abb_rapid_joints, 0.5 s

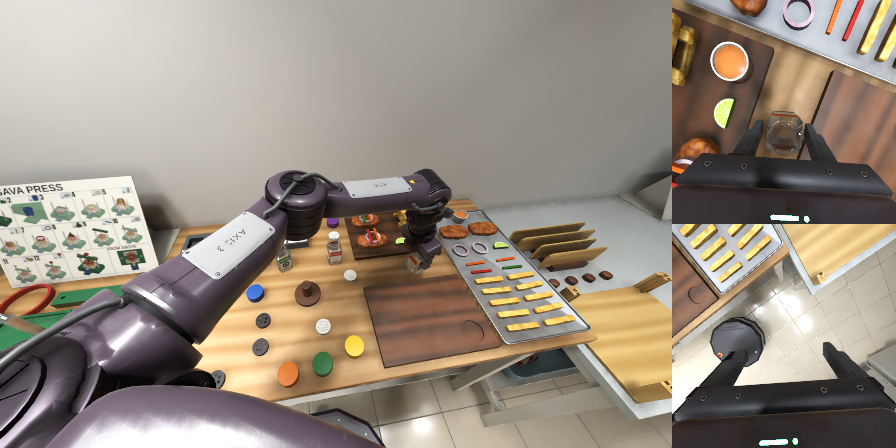R joints 7 131 -15 105 -72 37 104, 362 -507 268, 0 0 -100, 0 -100 0, 110. L joints 87 -4 -102 48 -65 4 97, 615 -69 61, 17 -17 -97, -72 -69 0, 58. Torso joints 765. Base. Head 20 44. Camera 133 25 620, 67 25 -70, 34 -94 0
T_ROB_R: MoveAbsJ [6.7,130.6,-14.8,105.2,-71.8,37.0,103.5], vmax, fine, tool0;
T_ROB_R: g_MoveTo 110.0;
T_ROB_L: MoveAbsJ [87.3,-3.6,-102.0,47.9,-65.2,4.0,97.5], vmax, fine, tool0;
T_ROB_L: g_MoveTo 58.2;
Set_torso [765.4];
Set_base [0.0,0.0,0.0];
Set_head [20.2,44.4];

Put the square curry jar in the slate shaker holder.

T_ROB_R: MoveAbsJ [6.7,130.6,-14.9,105.3,-71.8,37.0,103.6], vmax, fine, tool0;
T_ROB_L: MoveAbsJ [88.1,-2.5,-101.3,49.7,-66.1,3.8,97.9], vmax, fine, tool0;
T_ROB_L: g_MoveTo 37.6;
